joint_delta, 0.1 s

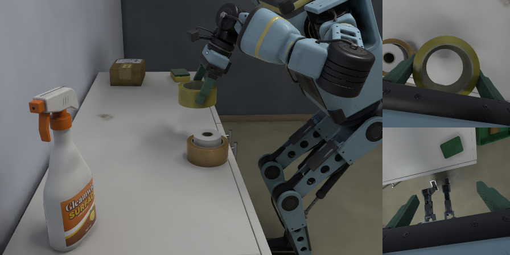R joints 151 41 -81 104 -59 110 -109, 424 -189 333, 0 0 -100, 0 -100 0, 110. L joints 96 74 -54 130 71 -89 55, 474 347 128, 43 3 -90, 6 -100 -1, 102. Torso joints 347. Camera 570 1347 453, -8 -92 -39, -100 8 1

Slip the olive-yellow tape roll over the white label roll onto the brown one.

L474577514470524544458490
